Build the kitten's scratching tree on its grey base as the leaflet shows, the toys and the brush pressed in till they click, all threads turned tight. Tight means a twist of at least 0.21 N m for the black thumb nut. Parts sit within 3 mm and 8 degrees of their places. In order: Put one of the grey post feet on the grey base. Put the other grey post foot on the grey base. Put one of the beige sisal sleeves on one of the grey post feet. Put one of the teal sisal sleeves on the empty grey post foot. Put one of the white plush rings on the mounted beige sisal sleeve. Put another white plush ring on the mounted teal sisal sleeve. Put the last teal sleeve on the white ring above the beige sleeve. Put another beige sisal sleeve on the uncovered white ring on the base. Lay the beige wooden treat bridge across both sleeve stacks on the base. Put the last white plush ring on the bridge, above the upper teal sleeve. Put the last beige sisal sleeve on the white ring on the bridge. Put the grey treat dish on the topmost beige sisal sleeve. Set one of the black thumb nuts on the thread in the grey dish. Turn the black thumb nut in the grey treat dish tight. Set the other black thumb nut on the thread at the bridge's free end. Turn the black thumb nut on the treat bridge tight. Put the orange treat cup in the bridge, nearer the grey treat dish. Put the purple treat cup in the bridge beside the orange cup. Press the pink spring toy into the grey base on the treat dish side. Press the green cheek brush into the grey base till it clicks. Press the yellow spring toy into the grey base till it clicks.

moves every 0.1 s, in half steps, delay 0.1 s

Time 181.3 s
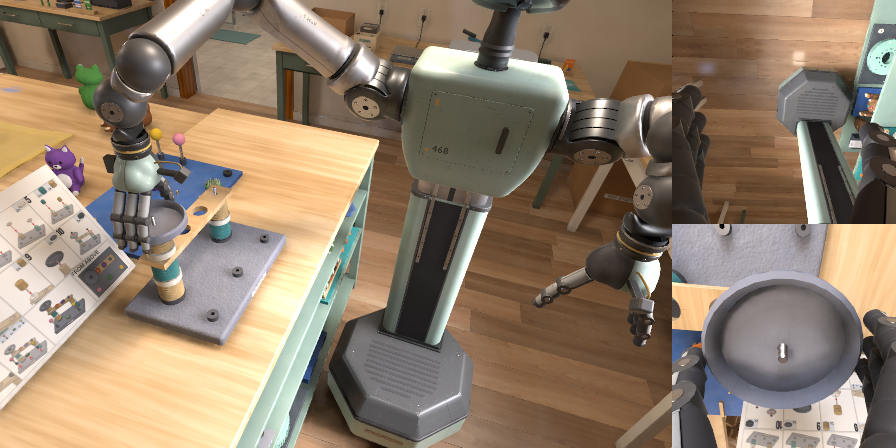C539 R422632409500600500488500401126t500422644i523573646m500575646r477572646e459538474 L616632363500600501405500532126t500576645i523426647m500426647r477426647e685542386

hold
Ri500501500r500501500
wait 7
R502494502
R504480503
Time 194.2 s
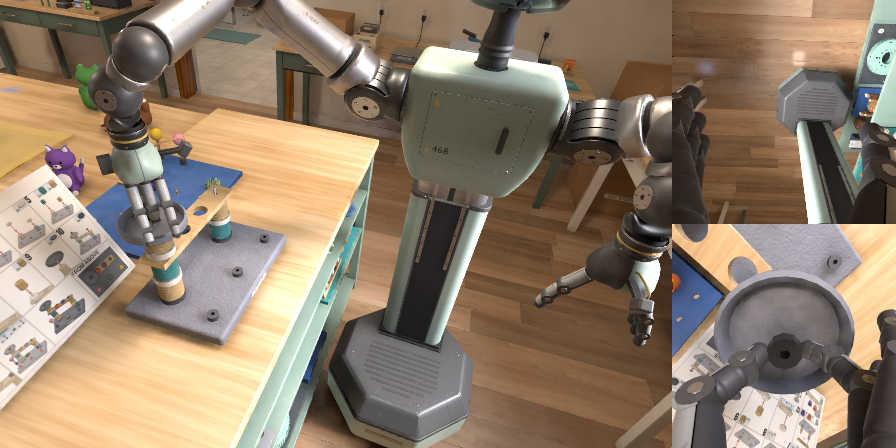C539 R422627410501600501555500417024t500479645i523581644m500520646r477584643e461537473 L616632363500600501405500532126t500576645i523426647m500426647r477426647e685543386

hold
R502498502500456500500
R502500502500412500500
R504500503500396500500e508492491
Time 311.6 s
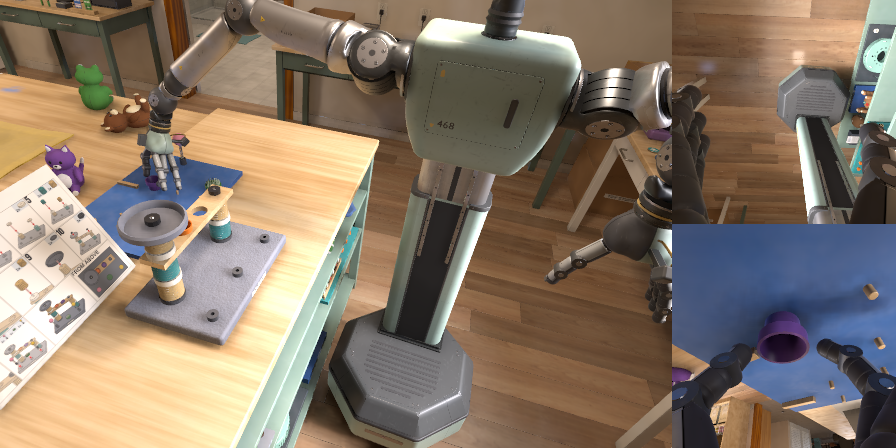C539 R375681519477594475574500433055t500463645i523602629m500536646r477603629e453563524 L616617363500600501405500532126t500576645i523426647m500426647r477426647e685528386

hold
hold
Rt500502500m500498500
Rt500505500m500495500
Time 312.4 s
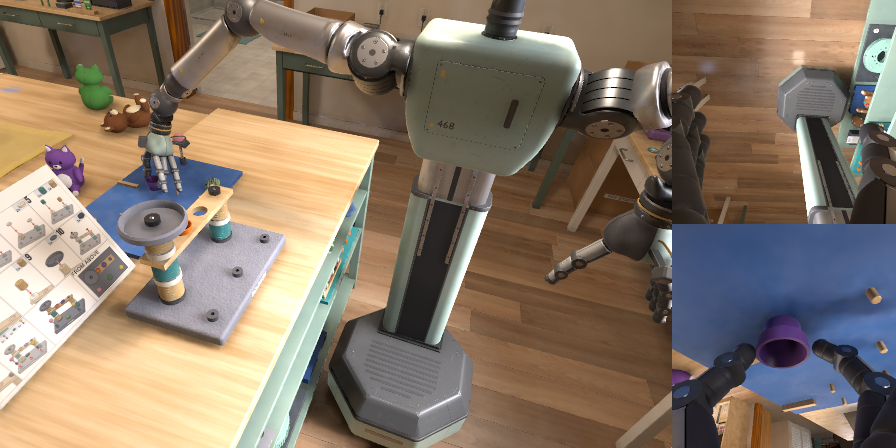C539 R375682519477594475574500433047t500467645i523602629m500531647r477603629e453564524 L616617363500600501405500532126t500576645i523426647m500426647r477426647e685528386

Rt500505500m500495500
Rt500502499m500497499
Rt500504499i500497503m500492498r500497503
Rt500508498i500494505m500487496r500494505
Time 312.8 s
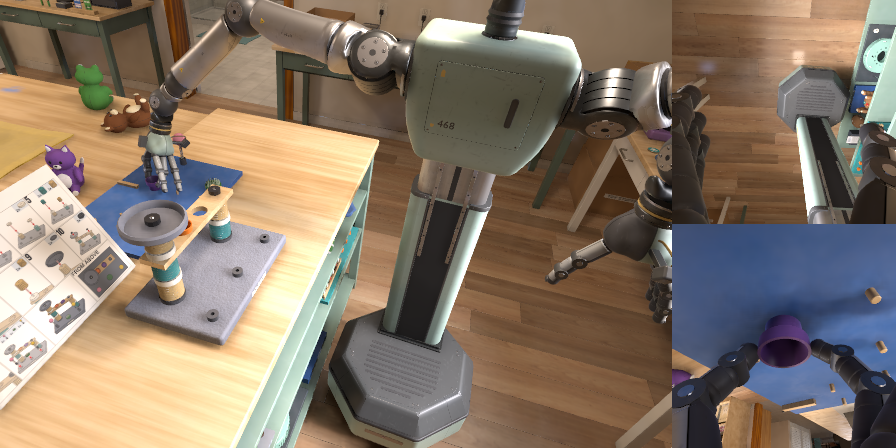C539 R375682519477594475574500432042t500470645i523602629m500529647r477603629e453564524 L616617363500600501405500532126t500576645i523426647m500426647r477426647e685528386

R502494500i500494505m500486497
R502480500t500509498i500494505r500494505
R504466501i500494505m500487497r500494505
R510456492i500493505r500493505
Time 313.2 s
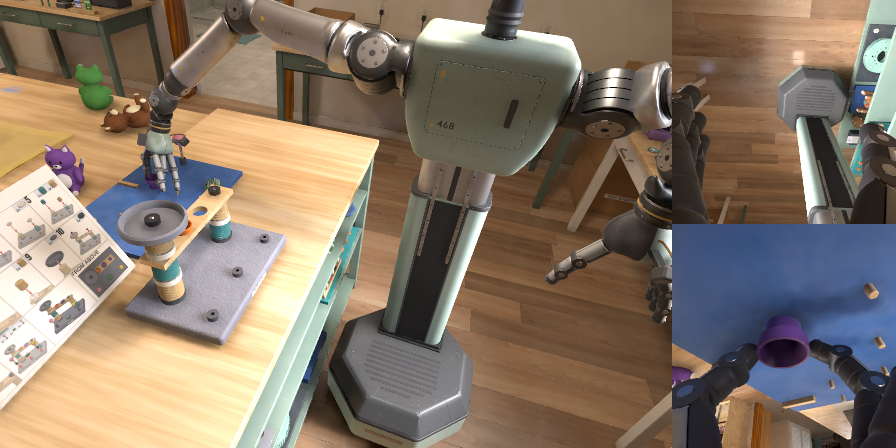C539 R375679519477594475574500433040t500470645i523596635m500527646r477596634e453563524 L616617363500600501405500532126t500576645i523426647m500426647r477426647e685528386

R517450479t500509498i500493505r500493505
R528444455500496500500
R538438436500494500500i500494504r500495503
R544438427500490500500
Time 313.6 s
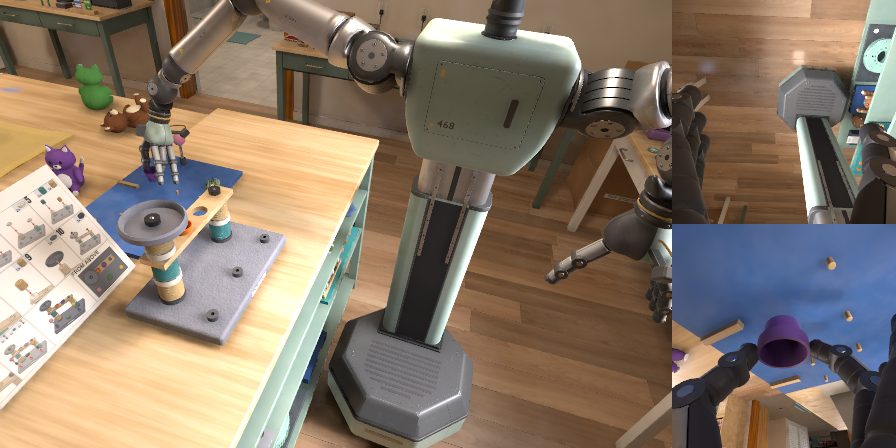C539 R379668512477594475575500434039t500470645i523589640m500527646r477589640e457552526 L616617363500600501405500532126t500576645i523426647m500426647r477426647e685528386

R546440426500486500500
R546442426498484500500i500499500r500497502
R547444424498482500500
R549444422500482500500
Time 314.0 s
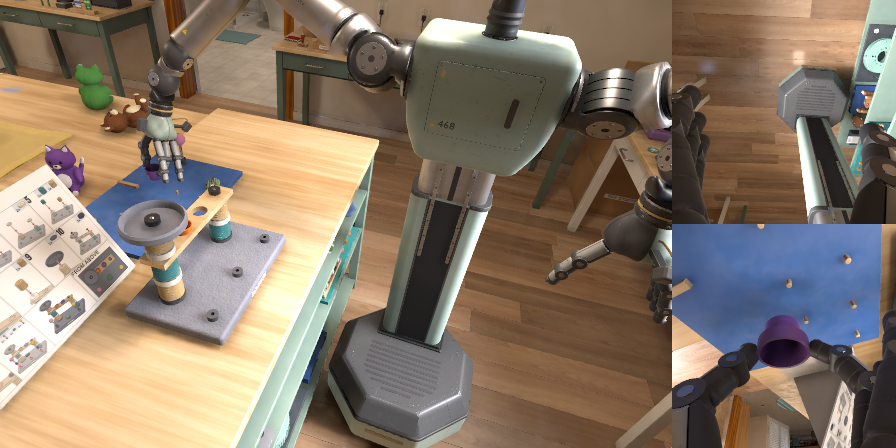C539 R389656495479594472581501442039t500470645i523584643m500527646r477585642e462539526 L616617363500600501405500532126t500576645i523426647m500426647r477426647e685528386

R549446424500480498500i500497501r500499500
R551446423498478498500
R551450425498480500500i500495502
R552452425500480500500i500495502r500498501
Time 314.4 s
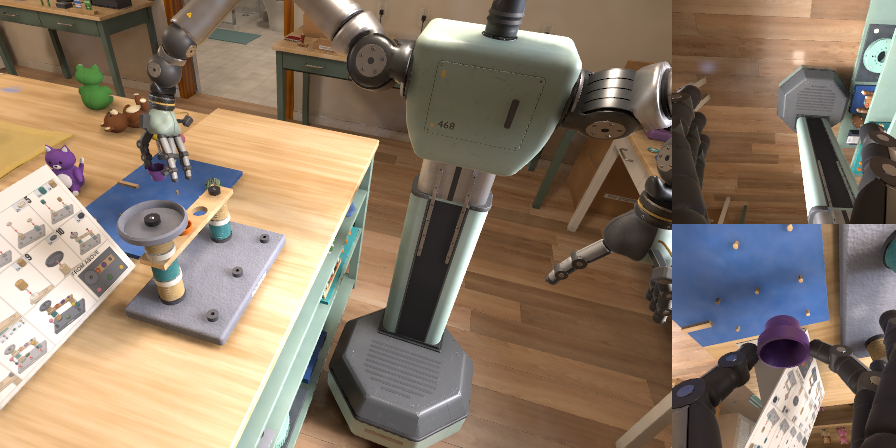C539 R399645478484594470589500454039t500470645i523582643m500527646r477583643e467529523 L616617363500600501405500532126t500576645i523426647m500426647r477426647e684528386

R557452422500478500500r500496502
R559458423500480500500
R561464423498480500500
R565476422498482498500e503480478
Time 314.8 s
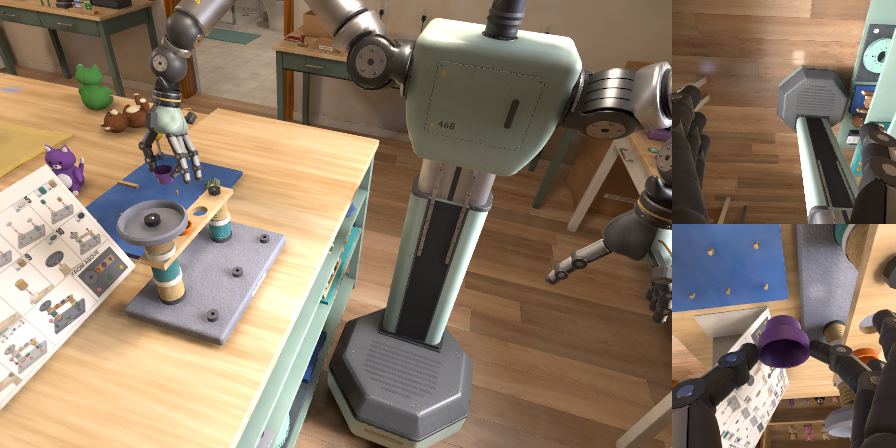C539 R411636461488594468595501468039t500470645i523578645m500527646r477580644e471522520 L616617363500600501405500532126t500576645i523426647m500426647r477426647e684528386

R569488423500484500500
R571508425500484500500
R564522430498486500500
R549532441
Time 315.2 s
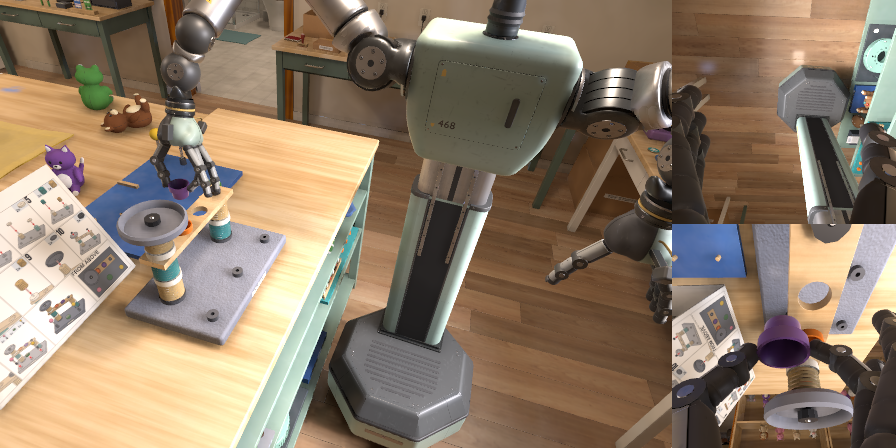C539 R425636444493594467598501480039t500470645i523578645m500527646r477580645e470519516 L616617363500600501405500532126t500576645i523426647m500426647r477426647e684528386

R529532459500496500500
R515520479
hold
hold
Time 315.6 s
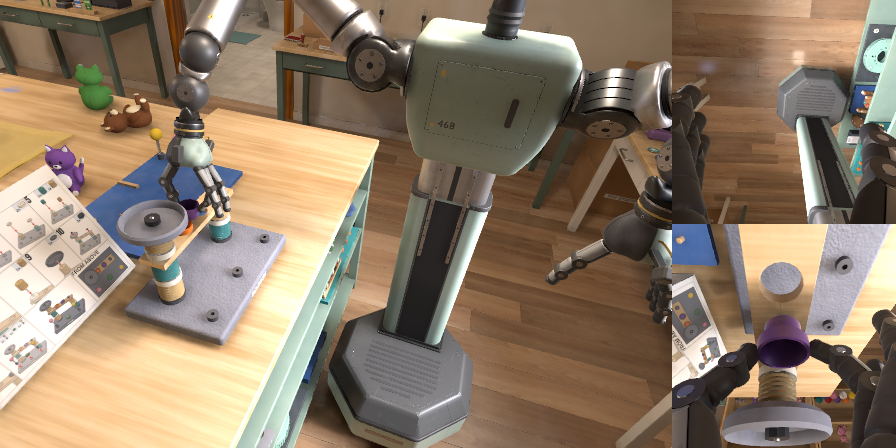C539 R431641436494594467599500483039t500470645i523578645m500527646r477580645e464523512 L616617363500600501405500532126t500576645i523426647m500426647r477426647e685528386

hold
hold
R508498522
R512502541
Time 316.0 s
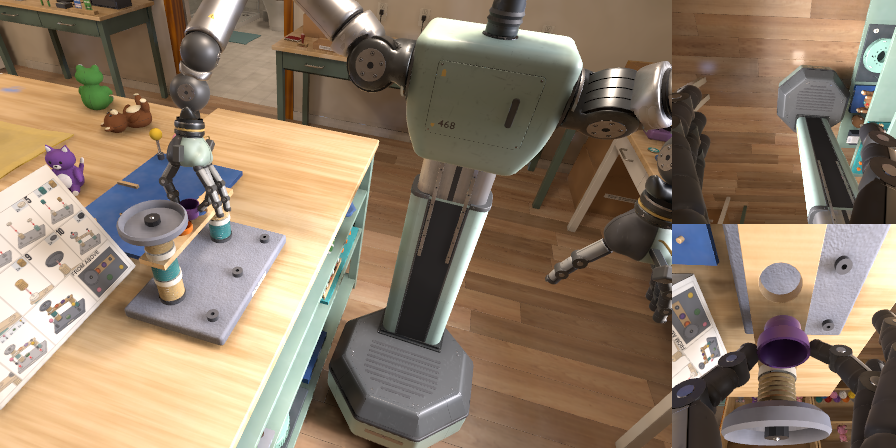C539 R431641436494594466599500483039t500470645i523578645m500527646r477580645e464524512 L616617363500600501405500532126t500576645i523426647m500426647r477426647e685528386

R513506546
R512510541
R507512524
R504512509
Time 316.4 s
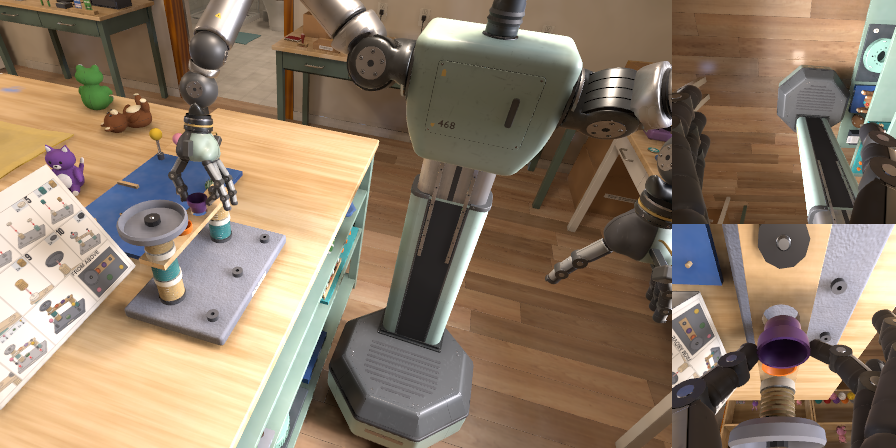C539 R433643445494594466599500483039t500470645i523578645m500527646r477580645e468522516 L616617363500600501405500532126t500576645i523426647m500426647r477426647e685528386

R502514502
R502516502
R502518502
R502518502
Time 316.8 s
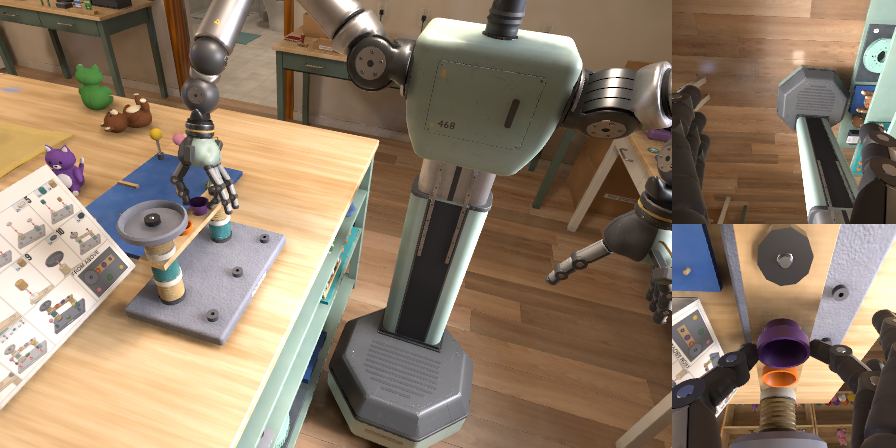C539 R433647445494594467599500483039t500470645i523578645m500527646r477580645e466524516 L616617363500600501405500532126t500576645i523426647m500426647r477426647e685528386

R502510500
R504502501
hold
hold
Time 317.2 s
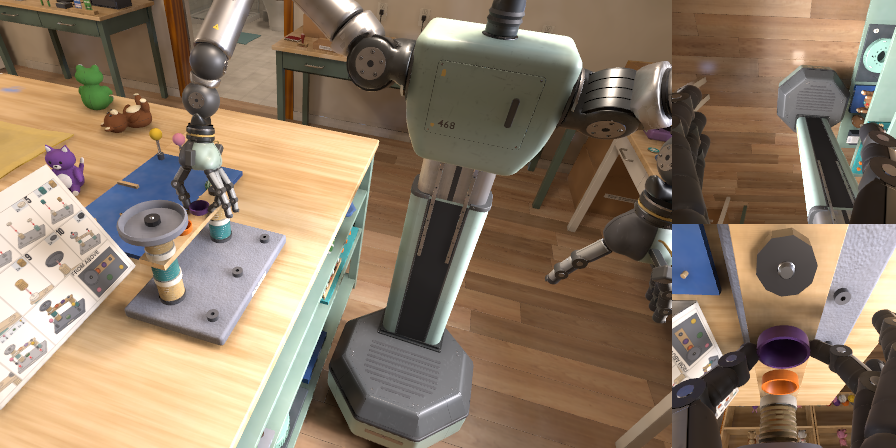C539 R433649446494594466599500483039t500470645i523578645m500527646r477580645e465525515 L616617363500600501405500532126t500576645i523426647m500426647r477426647e685528386

Rt500507499m500491498r500499500
Rt500502499m500497499
Rt500499500m500501500r500501500
Rr500501500
Rt500499500m500501500
R502498500t500499500m500501500
Rt500497500m500503500
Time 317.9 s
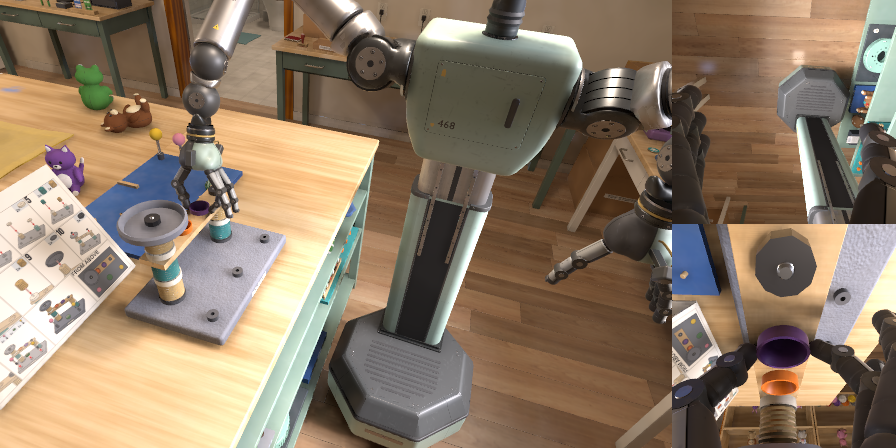C539 R433649445494594466599500483043t500468645i523578645m500529646r477580645e465525515 L616617363500600501405500532126t500576645i523426647m500426647r477426647e685528386

Rt500496500m500504500
Rm500503500
Rt500498500i500511494r500511494
Ri500514492m500501500r500516490
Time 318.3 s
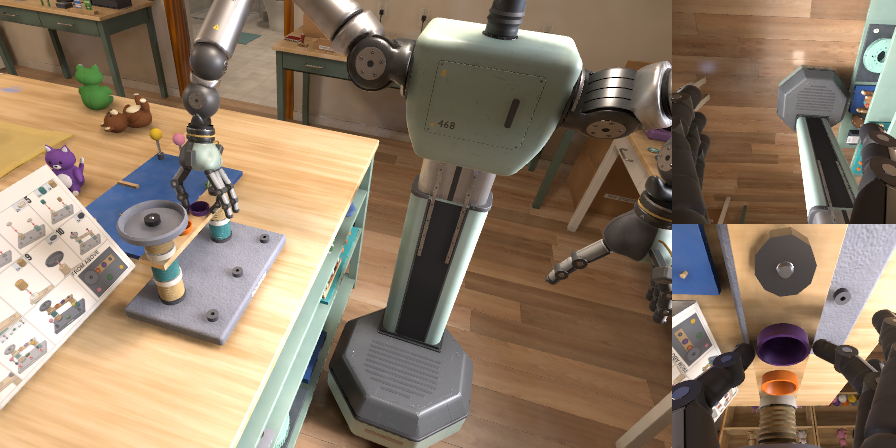C539 R433649445494594466599500483049t500465645i523578645m500532646r477580645e465525515 L616617363500600501405500532126t500576645i523426647m500426647r477426647e685528386

Ri500518490r500516489
Ri500514491r500512491
Ri500511492r500509493
hold
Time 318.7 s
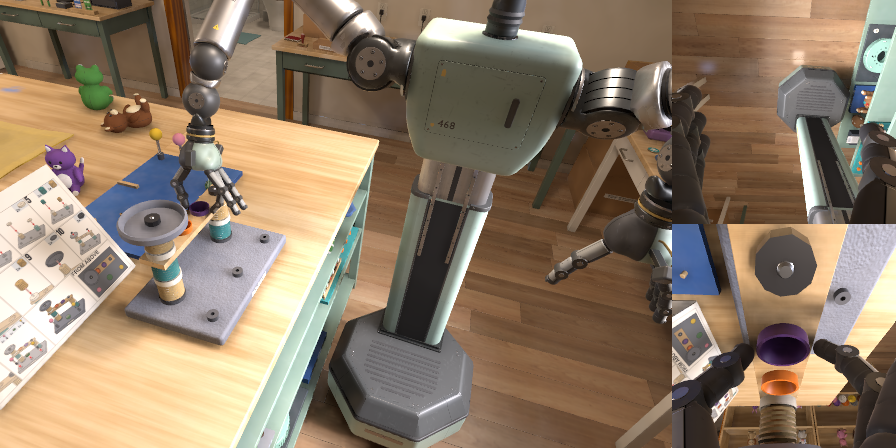C539 R433649445494594466599500483050t500465645i523598633m500533646r477598633e465525515 L616617363500600501405500532126t500576645i523426647m500426647r477426647e685528386

hold
R502494502i500503497r500501499
R503484507
R505472515i500503498
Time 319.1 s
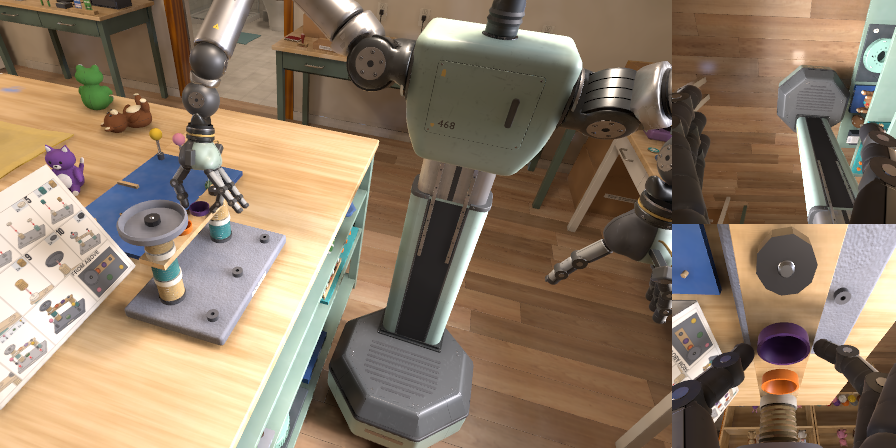C539 R433648446494594466599500483050t500465645i523600631m500533646r477602630e465525515 L616617363500600501405500532126t500576645i523426647m500426647r477426647e685528386

R508458532i500504496e538464512
R505446552i500503497r500502498
R499450573i500501499
R493462582e552488554
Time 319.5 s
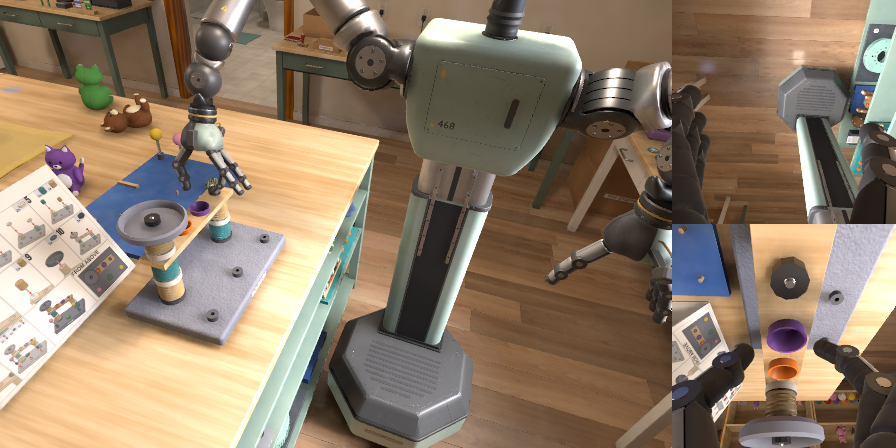C539 R433639454494594466599501483050t500465645i523603629m500533646r477601631e473518519 L616617363500600501405500532126t500576645i523426647m500426647r477426647e685528386

R494482556e529506545
R497494522
hold
hold
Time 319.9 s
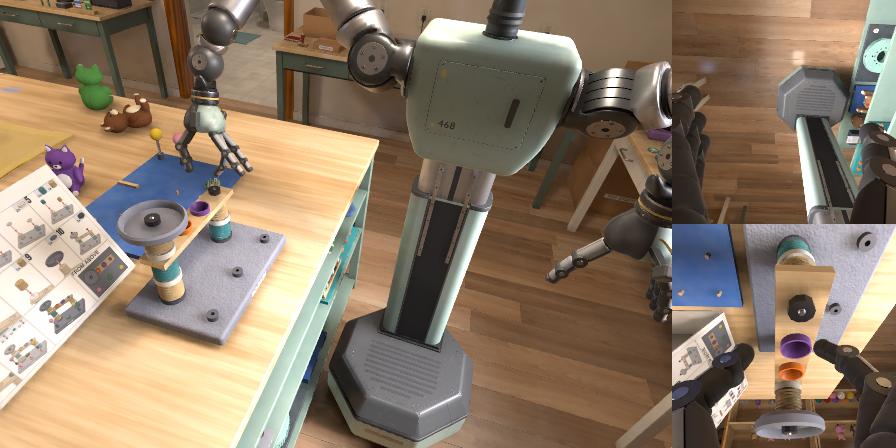C539 R432635463494594466599500483050t500465645i523603629m500533646r477601631e481517527 L616617363500600501405500532126t500576645i523426647m500426647r477426647e685528386

hold
R504498503
hold
R503500505
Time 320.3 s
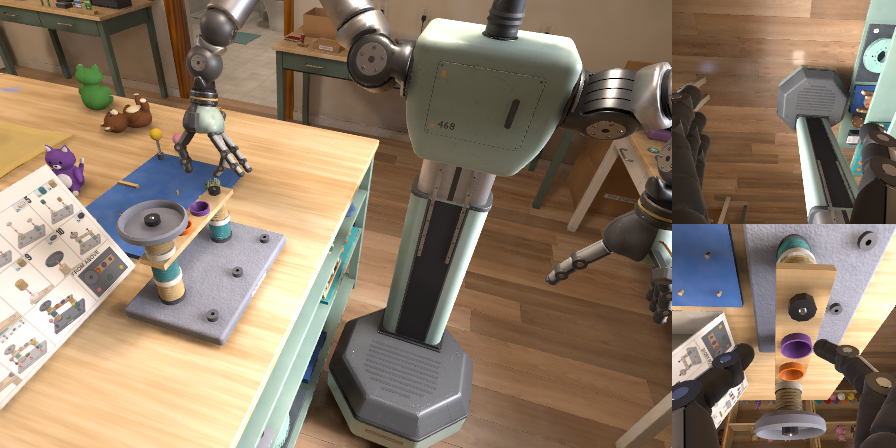C539 R432636463494594466599500483050t500465645i523603629m500533646r477601631e481517527 L616617363500600501405500532126t500576645i523426647m500426647r477426647e684528386

R502500502
hold
hold
hold
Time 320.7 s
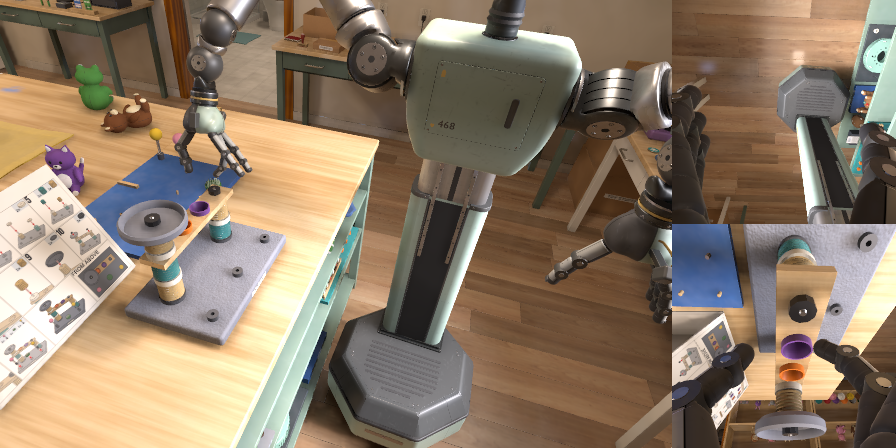C539 R432636463494594466599500483050t500465645i523603629m500533646r477601631e481517527 L616617363500600501405500532126t500576645i523426647m500426647r477426647e684528386

R493504543500502500500t500504500m500497500r500502498
R482510586498506502500t500505500m500495500
R477518601496512501500t500505500
R477524601496518501500t500501500m500499500
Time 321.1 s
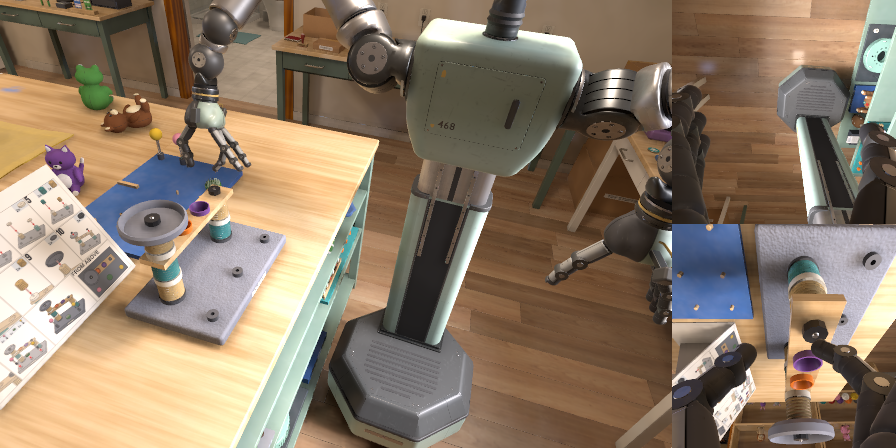C539 R430637475492594466598501480045t500468645i523603629m500530646r477600631e483517530 L616617362500600501405500532126t500576645i523426647m500426647r477426647e685528386

R478528595498524502500t500505499i500498502m500494499r500501499
R478532595498528502500t500502500i500501500m500499500r500502498
R478534594496530501500t500503500i500499500m500497500
R478536595495534503500t500505499i500498501m500493499r500501499
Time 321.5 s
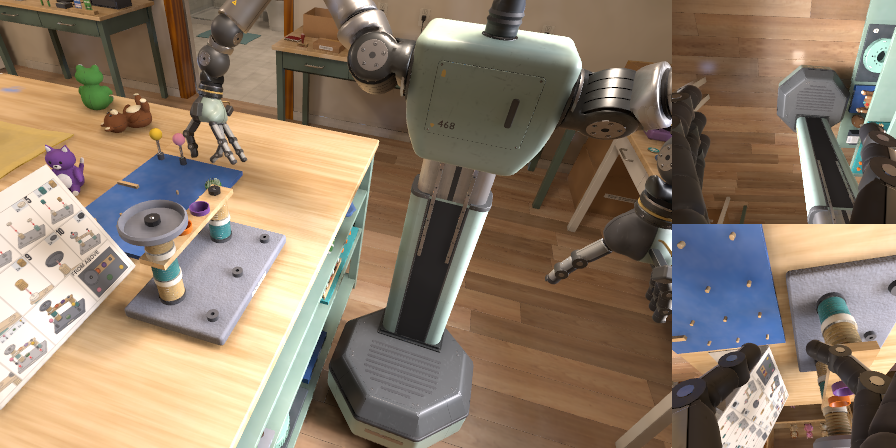C539 R424644495486593465593500462038t500471645i523603629m500527646r477599632e486521537 L616617363500600501405500532126t500576645i523426647m500426647r477426647e684528386

R478536595495536503500t500500501i500501499m500500501r500504496
R478534594495534503500t500499500i500502498r500504496
R478534594495536503500i500503498m500504501r500504496
R479536592495536503500i500504496r500503498
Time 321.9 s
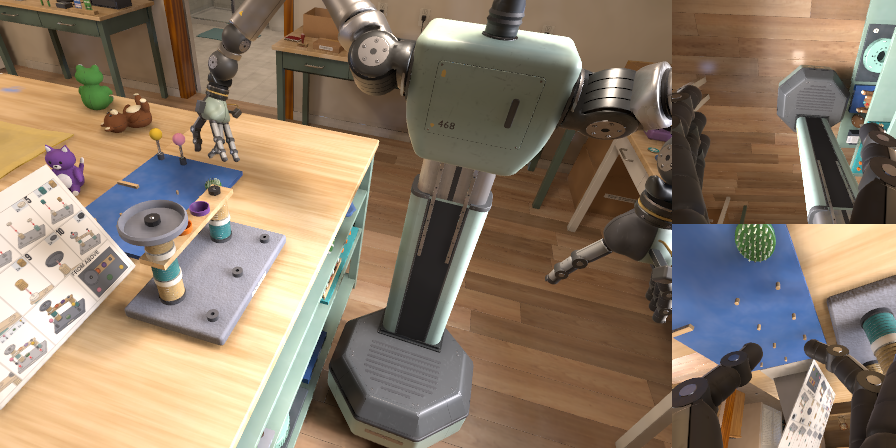C539 R419652516475591466580500440036t500472645i523599632m500526647r477599632e489528545 L616617363500600501405500532126t500576645i523426647m500426647r477426647e684528386

R477536591497534505500e494530517
R474536593497534505500i500503498r500504496e489530512
R472536592497532504500r500502498e494540519
R471536590497528504500
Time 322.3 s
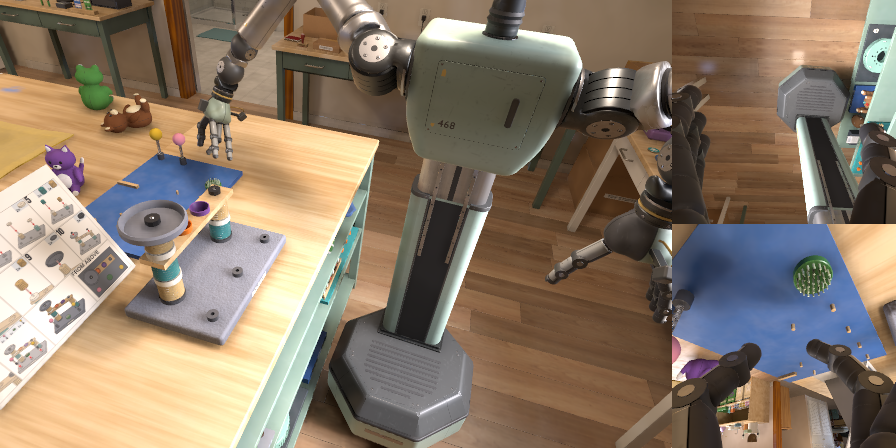C539 R413660536464589471562500421038t500471645i523603629m500527647r477602630e488536550 L616617363500600501405500532126t500576645i523426647m500426647r477426647e684528386

R467538589499526504500
R464538584499522504500
R453542576499516504500
R447540558502508502500e476570507
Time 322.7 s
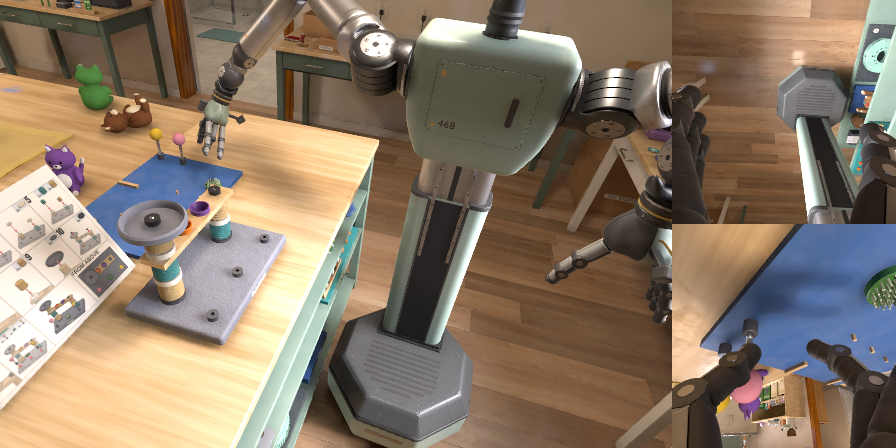C539 R405669555458588477547499412038t500471645i523601630m500527647r477603629e487548555 L616617363500600501405500532126t500576645i523426647m500426647r477426647e684528386

R451536531502504500500
R461530508
R478516497
hold
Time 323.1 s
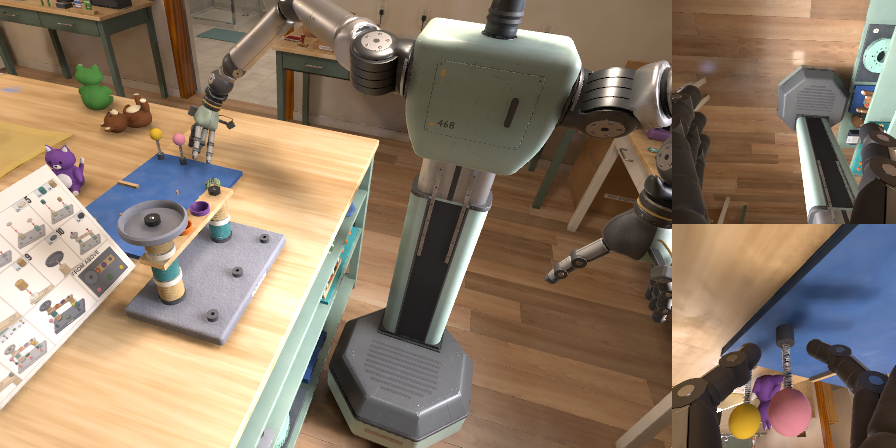C539 R395677560457588478545500411038t500471645i523601630m500527647r477603629e481561555 L616617363500600501405500532126t500576645i523426647m500426647r477426647e684528386

hold
hold
R491510494
R476524487
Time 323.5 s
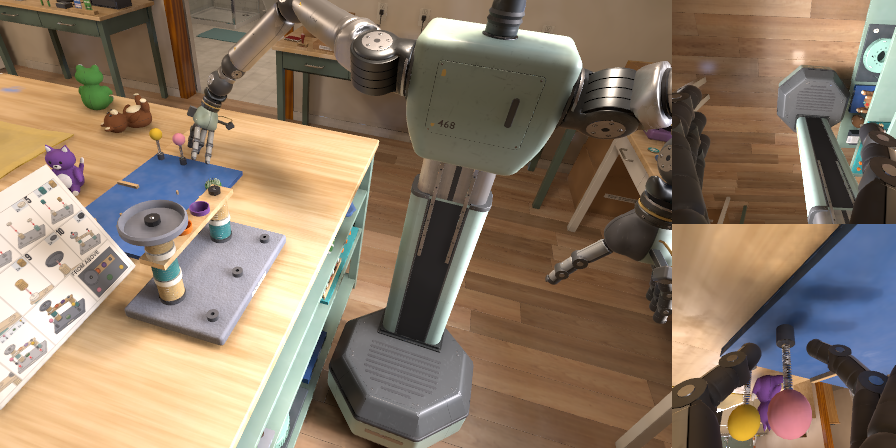C539 R395677560457588479545500410038t500471645i523601630m500527647r477603629e481562555 L617617363500600501405500532126t500576645i523426647m500426647r477426647e685528386

R471530484
R474528486
R480520488500500502500
R488512491
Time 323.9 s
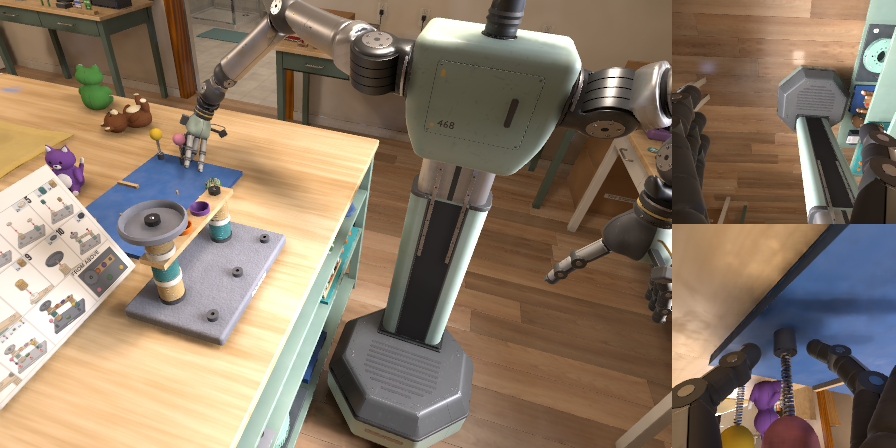C539 R388684557457588478545500411038t500471645i523601630m500527647r477603629e476568552 L616617363500600501405500532126t500576645i523426647m500426647r477426647e684528386

R495504497
hold
hold
hold
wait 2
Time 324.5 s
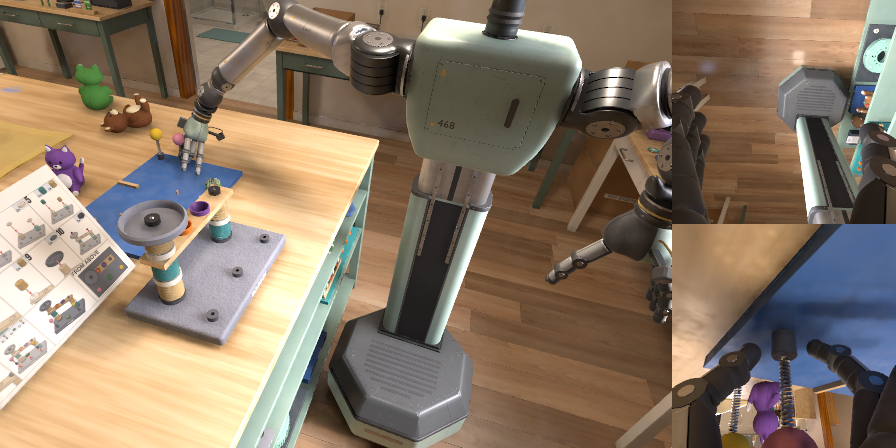C539 R387685556456587478545500411038t500471645i523601630m500527647r477603629e474571551 L616617363500600501405500532126t500576645i523426647m500426647r477426647e684528386

R502498500
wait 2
Rt500503500m500496500
Rt500505500m500494500
hold
Rt500505500m500494500
Rt500505500m500494500
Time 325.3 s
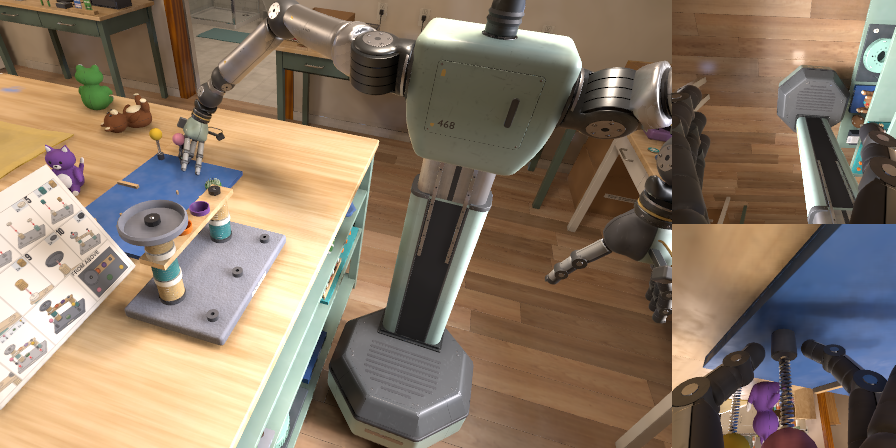C539 R387685556456587478545500411029t500475645i523601630m500522647r477603629e474571551 L616617363500600501405500532126t500576645i523426647m500426647r477426647e684528386

Rt500505500m500494500
Rt500505500m500494500
Rt500505500m500494499
Rt500504499m500493497
Rt500513495i500499501m500479490r500495504
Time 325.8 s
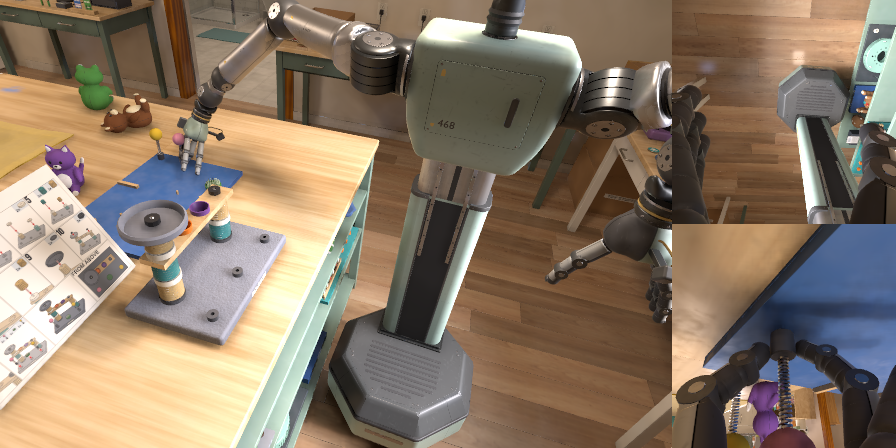C539 R387685556456587478545500411019t500480645i523601630m500516647r477603629e474571551 L616617363500600501405500532126t500576645i523426647m500426647r477426647e684528386

Rt500522490i500496504m500466481r500494505
Rt500525488i500493506m500463478r500494505
R504488501t500525488i500492506r500494505
R504472501i500494505r500494505
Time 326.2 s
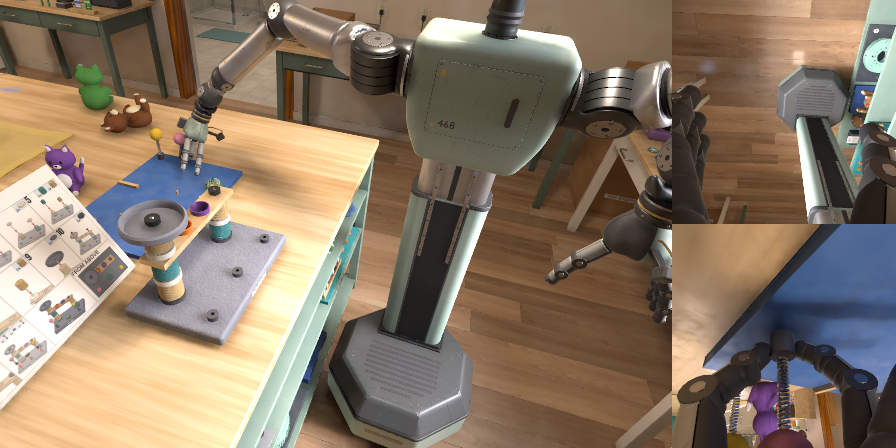C539 R387685556456587478545500411015t500481644i523598633m500514646r477598633e474571551 L616617363500600501405500532126t500576645i523426647m500426647r477426647e684528386

R508454493500498500500i500494504r500493505
R510442480500494500500i500494504r500493504
R518434461500488500500r500494504
R527430440500484500500i500495503r500493504
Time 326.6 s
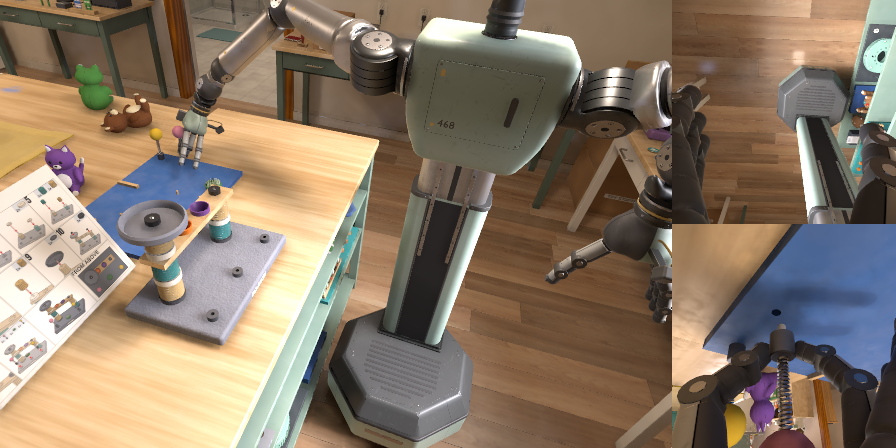C539 R388676554457587478546500411015t500482644i523590639m500514646r477590639e476563552 L616617363500600501405500532126t500576645i523426647m500426647r477426647e684528386

R532430425500478500500i500496502r500493504
R536434418498474500500
R538442416498472500500i500497502
R541444413498470500500i500496502r500497501
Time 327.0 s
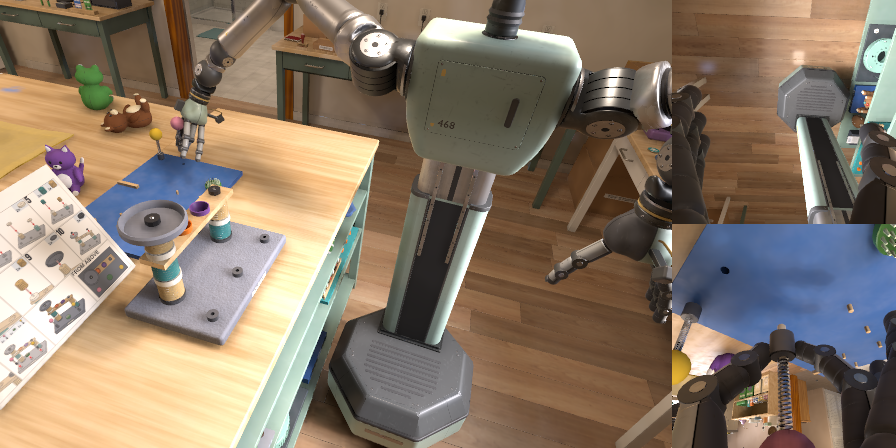C539 R394662539460587472559501419015t500482644i523585642m500514646r477582643e480547550 L616617363500600501405500532126t500576645i523426647m500426647r477426647e684528386

R540448414498470500500
R543448411500468500500i500499500r500497501
R545452411500466500500i500499500r500498501
R545456411498466500500i500498501
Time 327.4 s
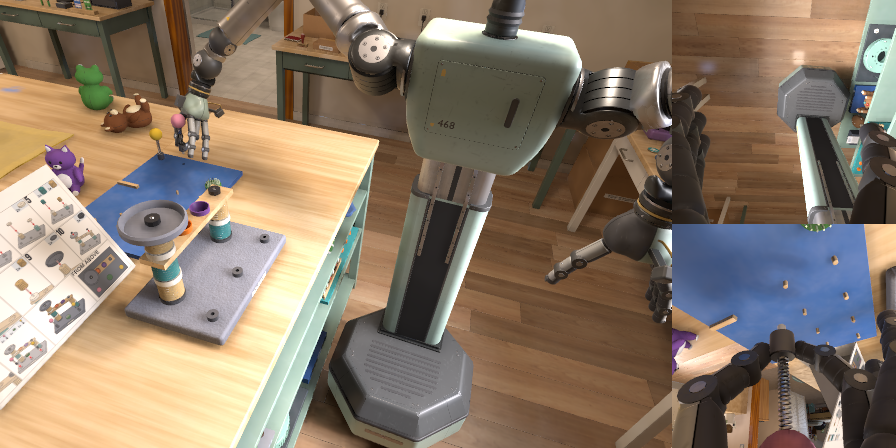C539 R402651519468588464576501435015t500482644i523581644m500514646r477579644e483535546 L616617363501600501405500532126t500576645i523426647m500426647r477426647e684528386

R545458411498466500500
R547460414500468500500i500497501
R549464412500468500500
R550466408498468500500
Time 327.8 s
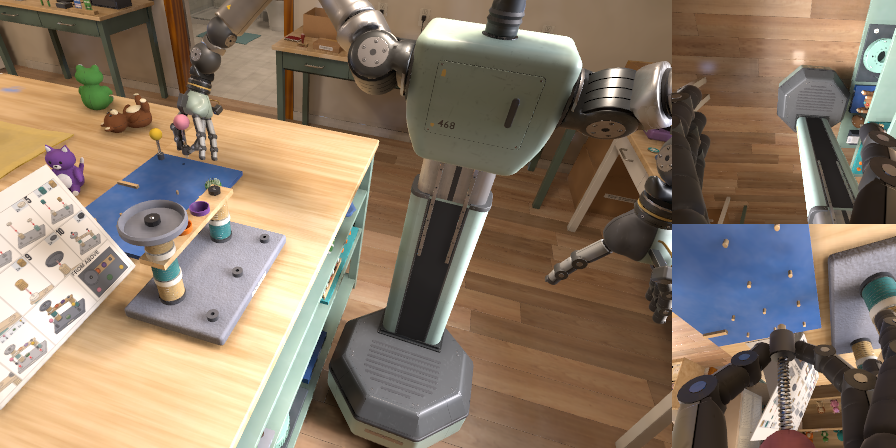C539 R412642500478588457589501455015t500482644i523579645m500514646r477578645e485526541 L616617363500600501405500532126t500576645i523426647m500426647r477426647e684528386

R552470407498472500500
R552474407498474500500
R554476407500476500500
R554478407500478500500
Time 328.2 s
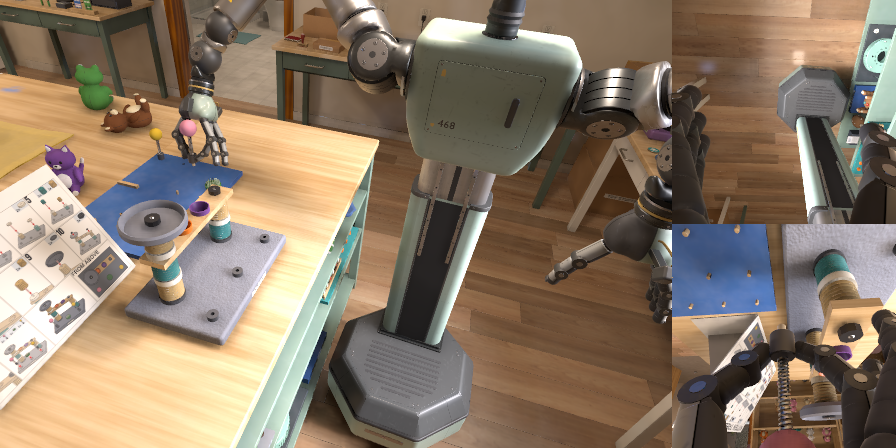C539 R423636479488587453597500475015t500482644i523578645m500514646r477578645e485521536 L616617363500600501405500532126t500576645i523426647m500426647r477426647e684528386

R557484406498482500500
R556488408498490500500
R556492410500496500500
R556496408
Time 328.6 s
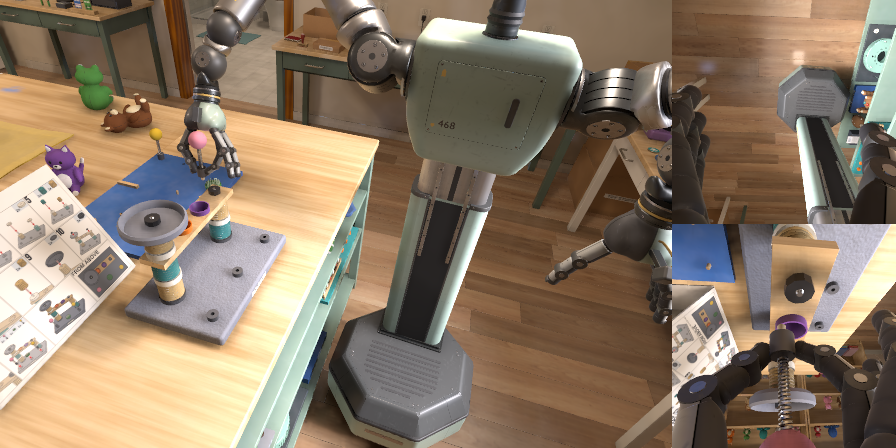C539 R434633458494588452599500488015t500482644i523578645m500514646r477578645e483519532 L616617363500600501405500532126t500576645i523426647m500426647r477426647e684528386

R557502406
R556508408498500500500
R557516406
R554522407
